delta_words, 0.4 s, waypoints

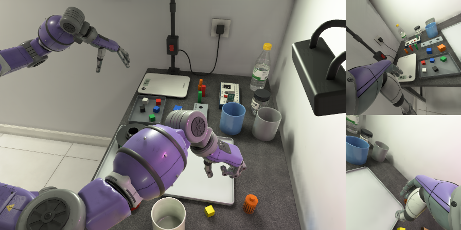R 128 551 403, -1 100 -1, 100 1 10, 42, tips 15 19 125, 24 75 125, 6 76 125, -10 41 66. L -244 498 878, 0 100 0, -93 0 -35, 96, tips 15 12 123, 21 -106 124, 4 -106 125, -13 -107 122. Base. Camera 649, 0 65 76, 100 0 0

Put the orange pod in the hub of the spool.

R right 77 down 10 near 57 cw 4 close 1t500499500i500500500r500500500 B500500500
